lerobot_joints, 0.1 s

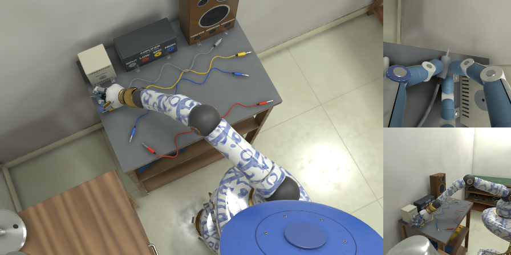R joints -29 63 5 71 -65 -12 111, 682 450 24, 53 60 -60, 85 -35 39, 14, tips 0 -15 146, 11 6 145, -14 9 146. Torso joints 551. Base. Camera -1 332 1570, 27 -11 -96, -36 -93 0
{"j1.pos": -28.6, "j2.pos": 63.2, "j3.pos": 5.1, "j4.pos": 71.2, "j5.pos": -65.5, "j6.pos": -12.2, "j7.pos": 111.0, "grip.pos": 10, "thumb_x.pos": 0.0, "thumb_y.pos": -15.3, "thumb_z.pos": 145.9, "index_x.pos": 11.0, "index_y.pos": 6.0, "index_z.pos": 144.8, "middle_x.pos": -14.3, "middle_y.pos": 9.3, "middle_z.pos": 146.1, "t1.pos": 551.4, "forward.pos": 0.0, "left.pos": 0.0, "turn_left.pos": 0.0}

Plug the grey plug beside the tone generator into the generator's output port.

{"j1.pos": -40.6, "j2.pos": 62.2, "j3.pos": -9.6, "j4.pos": 74.5, "j5.pos": -38.8, "j6.pos": -12.3, "j7.pos": 103.1, "grip.pos": 0, "thumb_x.pos": 0.0, "thumb_y.pos": -12.2, "thumb_z.pos": 144.9, "index_x.pos": 10.8, "index_y.pos": 6.3, "index_z.pos": 145.1, "middle_x.pos": -11.8, "middle_y.pos": 5.8, "middle_z.pos": 145.1, "t1.pos": 551.3, "forward.pos": -0.1, "left.pos": 0.2, "turn_left.pos": 0.0}
